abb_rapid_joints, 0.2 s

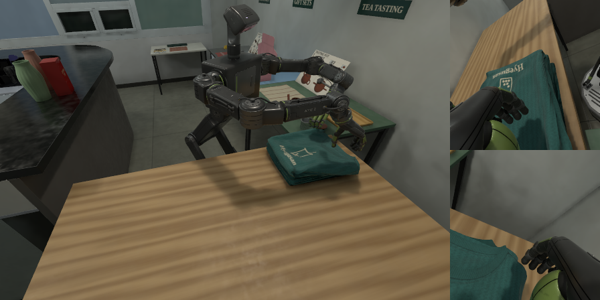R joints 91 15 -86 67 81 -59 13, 615 14 970, -2 -1 -100, 76 65 -3, 60, tips 15 9 124, 21 85 125, 4 84 125, -13 85 121, -28 87 109. L joints 83 51 -80 97 117 -74 -58, 443 163 943, 0 0 -100, 17 99 0, 60, tips 15 -9 124, 21 -85 125, 4 -84 125, -12 -85 122, -28 -87 109. Torso joints 385. Base. Camera 715 -798 1488, -54 56 -63, 73 68 -3
T_ROB_R: MoveAbsJ [90.6,15.0,-85.7,67.2,81.2,-59.4,13.4], vmax, fine, tool0;
T_ROB_R: g_MoveTo 60.4;
T_ROB_R: Set_thumb [15.0,9.1,124.2];
T_ROB_R: Set_index [21.3,84.6,125.3];
T_ROB_R: Set_middle [3.8,84.5,125.1];
T_ROB_R: Set_ring [-12.7,84.7,121.3];
T_ROB_R: Set_little [-27.6,87.1,109.4];
T_ROB_L: MoveAbsJ [82.7,51.3,-80.4,96.9,116.5,-73.5,-58.1], vmax, fine, tool0;
T_ROB_L: g_MoveTo 60.0;
T_ROB_L: Set_thumb [15.0,-9.4,124.1];
T_ROB_L: Set_index [21.0,-84.6,125.2];
T_ROB_L: Set_middle [3.9,-84.2,125.4];
T_ROB_L: Set_ring [-12.3,-84.6,121.6];
T_ROB_L: Set_little [-27.8,-86.7,109.3];
Set_torso [385.1];
Set_base [0.0,0.0,0.0];

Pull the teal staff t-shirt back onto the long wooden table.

T_ROB_R: MoveAbsJ [88.2,12.6,-87.0,63.5,80.4,-55.5,11.7], vmax, fine, tool0;
T_ROB_R: Set_thumb [15.1,8.8,124.1];
T_ROB_R: Set_index [21.3,84.7,125.0];
T_ROB_R: Set_middle [3.8,85.1,125.0];
T_ROB_R: Set_ring [-12.7,84.9,121.1];
T_ROB_R: Set_little [-27.3,87.0,109.2];
T_ROB_L: MoveAbsJ [81.5,50.1,-80.8,95.5,116.0,-73.6,-61.0], vmax, fine, tool0;
T_ROB_L: g_MoveTo 60.3;
T_ROB_L: Set_thumb [15.0,-9.1,124.3];
T_ROB_L: Set_index [21.0,-84.7,125.1];
T_ROB_L: Set_middle [3.8,-84.4,125.4];
T_ROB_L: Set_little [-27.4,-86.4,109.2];
Set_torso [382.7];
